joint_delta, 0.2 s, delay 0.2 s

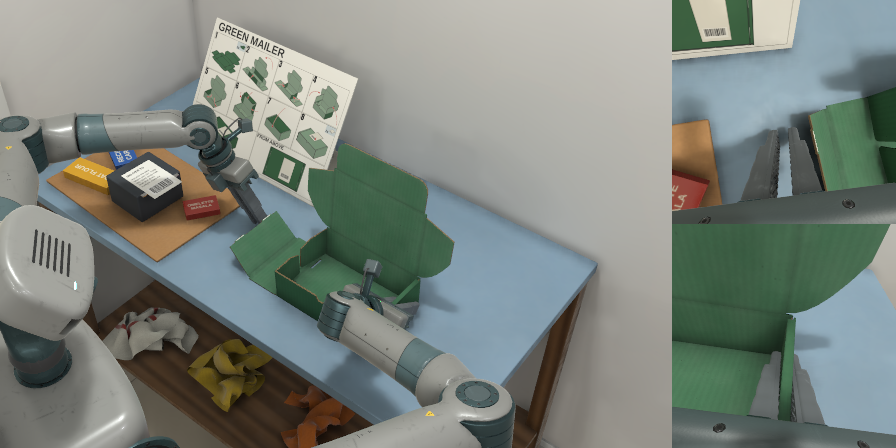R joints 83 17 -105 105 24 -72 95, 724 31 23, 79 16 -59, 20 -98 1, 9. L joints 78 68 -82 98 90 -65 39, 644 415 33, 30 -26 -92, 11 -95 30, 13. Torso joints 566. Base. Camera -82 -721 1237, 47 57 -67, 77 -64 0

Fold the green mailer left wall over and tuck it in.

R473499484494418496532499 L509486512521489502533525 T499 B500500500
